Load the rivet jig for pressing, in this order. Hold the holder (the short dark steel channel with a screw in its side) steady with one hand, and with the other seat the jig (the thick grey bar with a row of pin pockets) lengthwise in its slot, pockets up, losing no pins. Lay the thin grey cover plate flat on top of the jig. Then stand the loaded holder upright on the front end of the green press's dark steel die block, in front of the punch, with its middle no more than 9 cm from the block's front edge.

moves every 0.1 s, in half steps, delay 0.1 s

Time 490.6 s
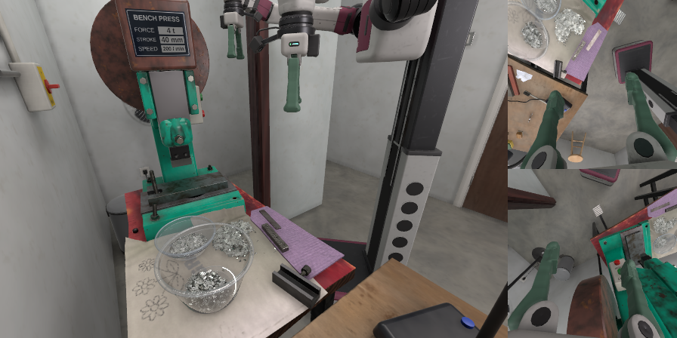C524 R485492478500600500479500402100e536456504 L520521375500600499521501598100e570445344

hold
R507504484497506497500 L498502494500502500500e498488504
R517512460492514494500 L493506485503504500500e495470512
R527518436488520492500 L486512470506508501500e495474509
R535522419485526489460 L480518457507514502460e496484508
R536524415483530486460 L478522448508516504460e488468517
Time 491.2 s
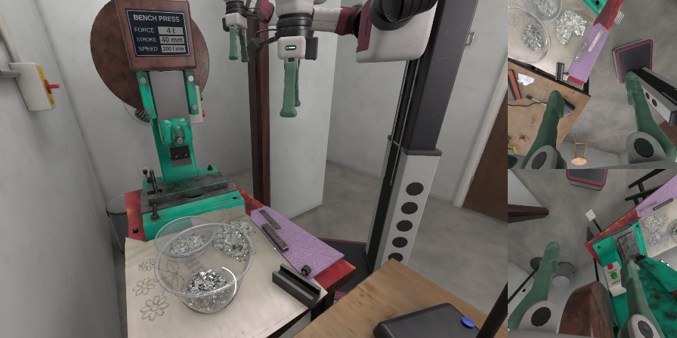C524 R490495465506599491464494407096e537459499 L517524369500600503528497596096e569440346

R536524418480530485462 L478522443508516506460e489476515
R534522425479530484500 L482520440506516508464e491490508
R531522430478528482500 L487518441508516509500e497504500
R527522436479528481500 L492516440509516511500e502508496
R526520440480528482500 L495516437507516512500e511520488
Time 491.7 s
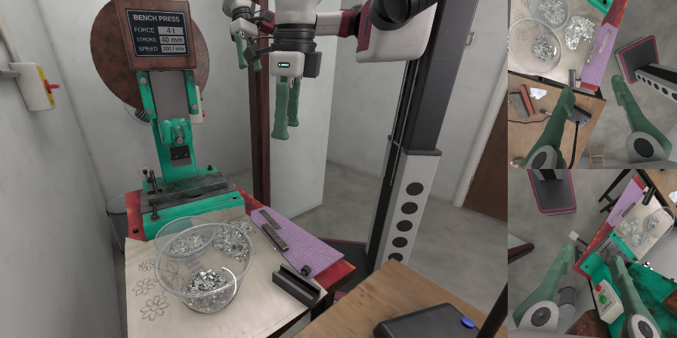C524 R499502445516594470438486423058e538466493 L513529353493599513542491590053e568438348

R521518444479528484500 L502516436507516512500
R518516449478526482500 L506514438506518513500
R511516460476524481500 L510510440504518515500
R507516468476524481500 L513508443506516516500
R504516476476524481500 L517506445506514516500
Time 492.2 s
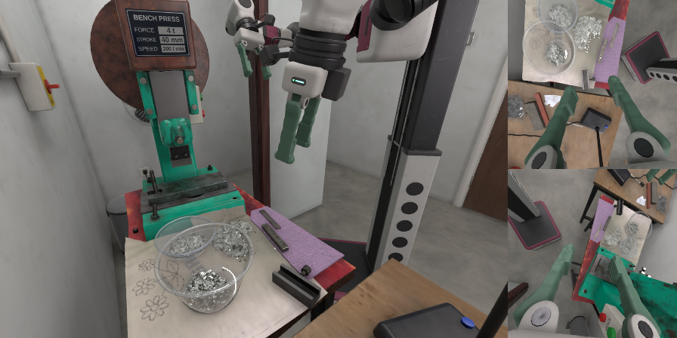C524 R504507431522582447418485444058e540476492 L515533335483596522557492582052e572445344

R499514480476524481500 L521506447503514516500
R496514485476522481500 L523504450503514516500
R492512491476522481500 L524502454504514517500
R491512495475522479500 L520500465501512514500
R489512499475522479500 L516500476500508510500
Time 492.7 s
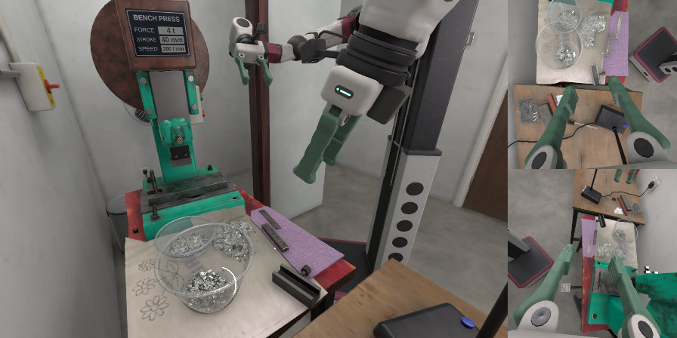C524 R502510427522563426406493466058e543486495 L521534322471591528568499574052e576451341

R488510502479518481500 L508500488
R488506502483514486500 L503498497
R493504501488510492500 L500498500500500500500
L500500500
hold
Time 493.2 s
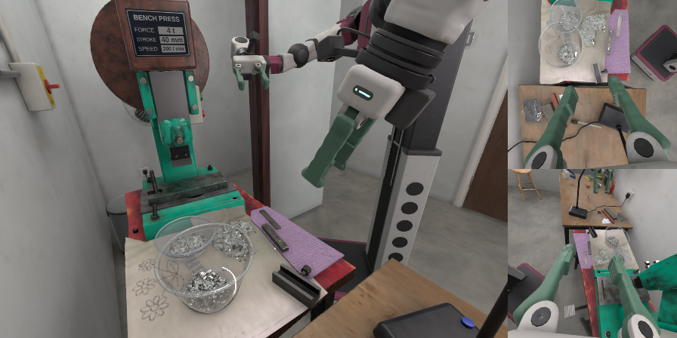C524 R500512428519550415402500478058e544491497 L522534321469591529569500572052e577452341

hold
hold
R500504500 L500502500
R500512503e500510500 L500510500e500510500
R501522502e500524500 L501522502e498520501
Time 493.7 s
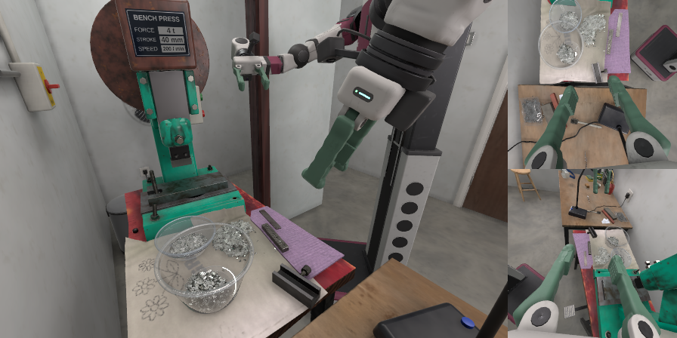C524 R500513428519550416403500478058e544492497 L522535321469591529569500573052e577453341

R500532500e500534500 L500532500e498532501
R500540500e500538500 L498540501e502542499
R500548500e500538500 L498550501e507552496
R500544500e500538500 L500546500e506548498
R500538500e500538500 L500538500e500540500
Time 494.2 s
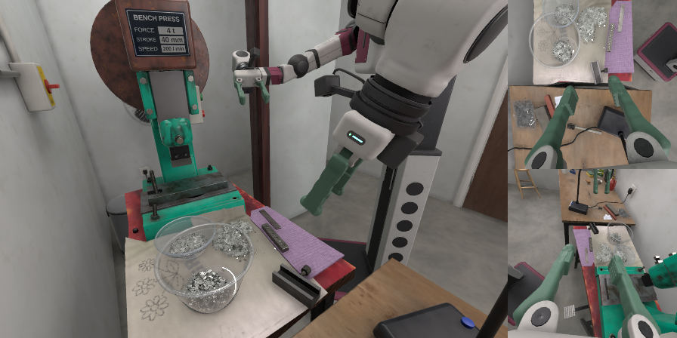C524 R500525428519550416403500478058e544502497 L522547321470591529569500572052e578465340

R500536500e500538500 L500536500e498538501
R498540501e500540500 L500538500e500540500
R500540500e500540500 L500540500e500540500
R500540500e500540500 L500542500e500542500
R501542502e500542500 L500542500e500542500
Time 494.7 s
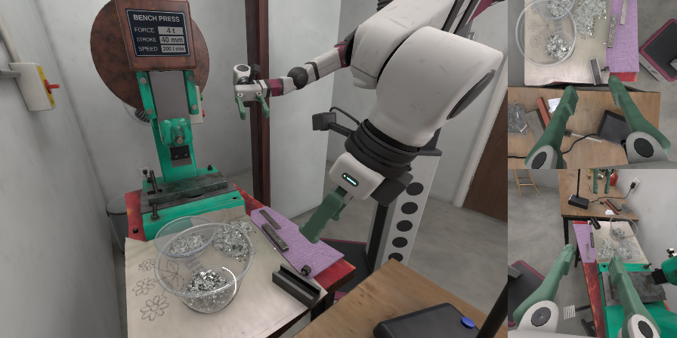C524 R500536428519550416403500478058e544513497 L522558321470591529569500573052e578476340

R501538502e500542500 L501538502e498538501
R500538500e500540500 L501538502e500538500
R500540500e500538500 L500540500e500540500
R500540500e500540500 L500540500e500540500
R500540500e500540500 L500540500e500540500
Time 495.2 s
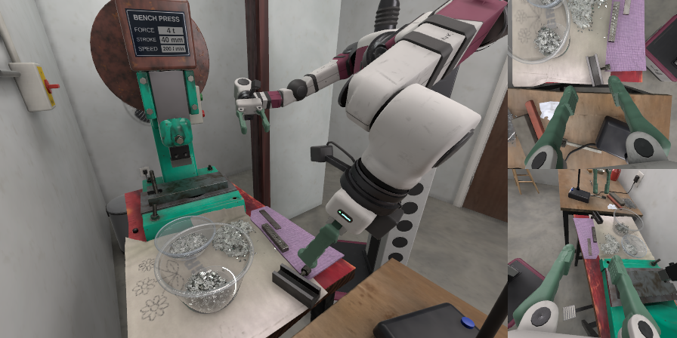C524 R500548428519550416403500478058e544525497 L522569321469591529569500573052e578487340

R500538500e500540500 L500538500e500538500
R501538502e500540500 L500538500e500540500
R501538502e500540500 L500538500e500538500
R500538500e500540500 L501538502e500538500
R500534500e500538500 L500534500e497532503
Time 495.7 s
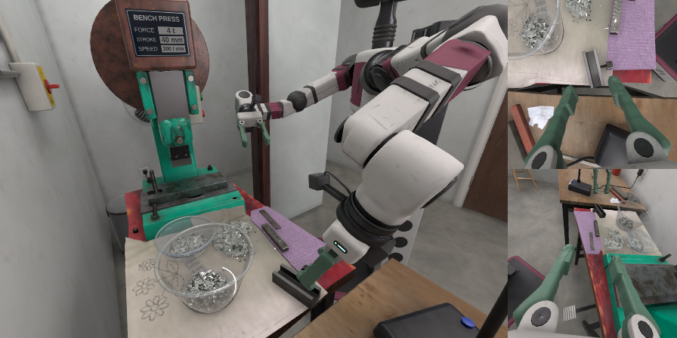C524 R500558428519550416402500478058e544536497 L522580321469591529569500573052e578498340

R500524500e498534501 L500524500e491522505
R500512500e498520501 L500512500e493510504
R500504503
hold
hold
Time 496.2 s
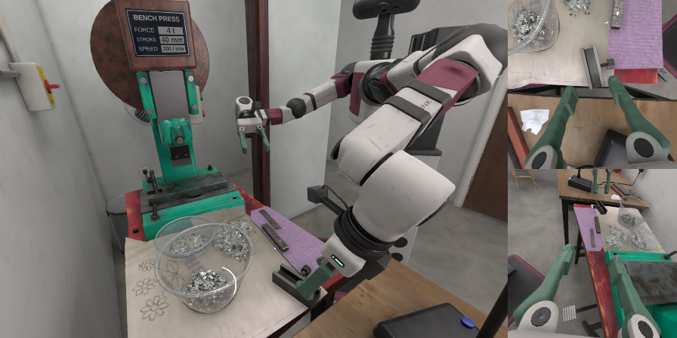C524 R500562428519550416403500478058e544541498 L522583321470591529569500573052e577501341

hold
hold
L498518504
L498534507500502500500
R502500499 L495548509
L495554509
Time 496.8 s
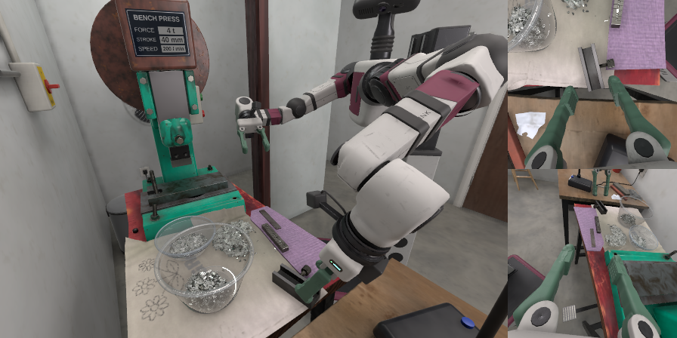C524 R500562428519550416402500478058e544541498 L522588322470591530570500572052e580510339

L496544508
L497528505
L497512503
L500504500
hold
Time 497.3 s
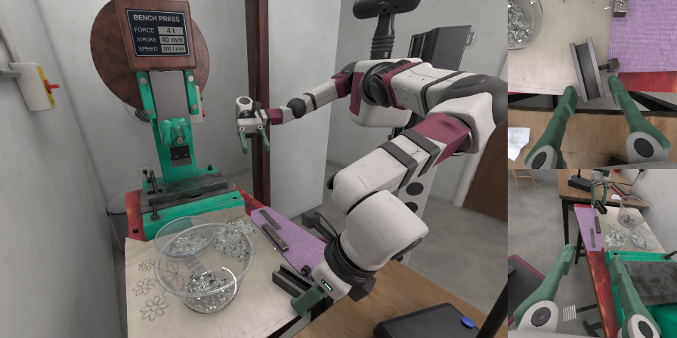C524 R500562428519550416403500478058e544541497 L521597323470591530570500572052e582518339

L500500500500500500460
L500498500500500500460
L500500500500500500460
L501500502
L501500502500500500460
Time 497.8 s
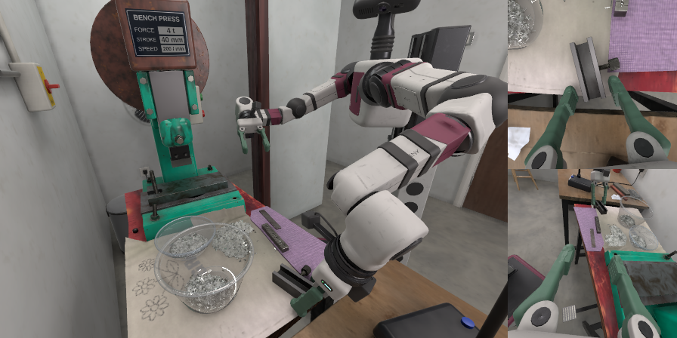C524 R500562428519550416403500478058e544541498 L521597323470591530570500572048e582518339

L500500500500500500460
L500500500500500500464
hold
hold
hold
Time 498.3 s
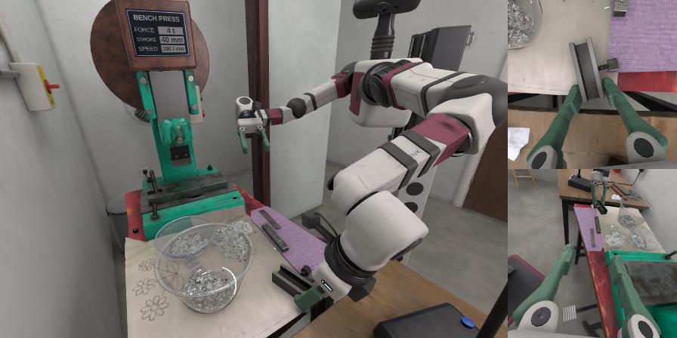C524 R500562428519550416403500478058e544541497 L521597323470591530570500572032e582518339

hold
hold
hold
hold
hold
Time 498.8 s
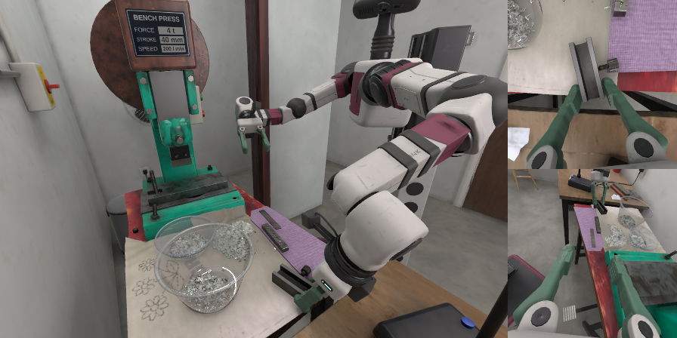C524 R500562428519550416403500478058e544541497 L521597323470591530570500572032e582518339

hold
hold
hold
hold
hold
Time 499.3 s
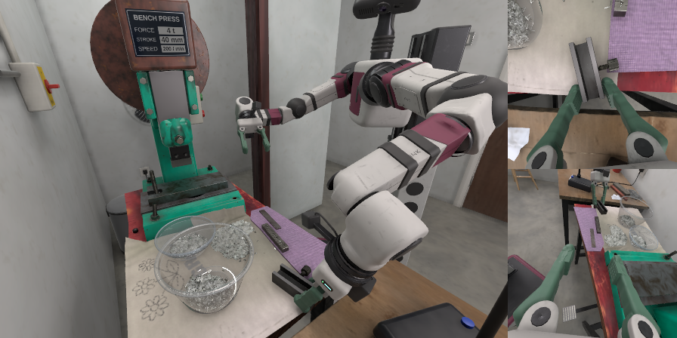C524 R500562428519550416403500478058e544541497 L521597323470591530570500572032e582518339

hold
hold
hold
hold
hold
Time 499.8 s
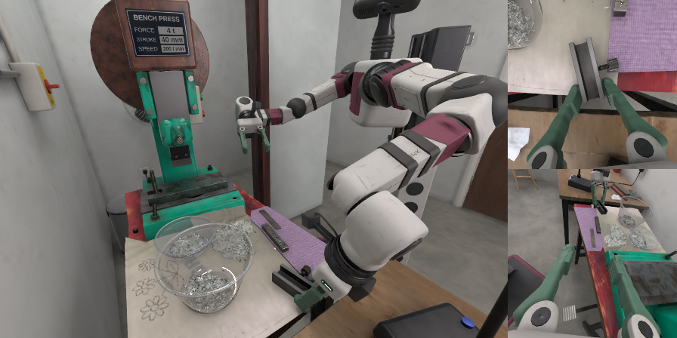C524 R500562428519550416403500478058e544541497 L521597323470591530570500572032e582518339

hold
L498478501
L495456507500502500500
L481444531500508500500
L465440558501516502500
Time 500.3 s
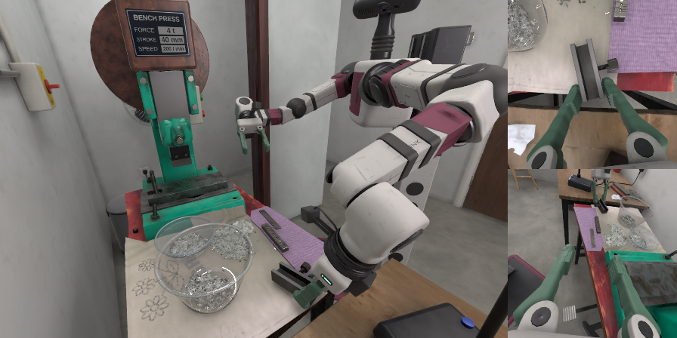C524 R500562427519550416403500478058e544541497 L520592324470591529570500571033e579508340

L457448577501520502500
L456462588501522502500
L460470593501522502500
L466470593501522502500
L471468597501520502500
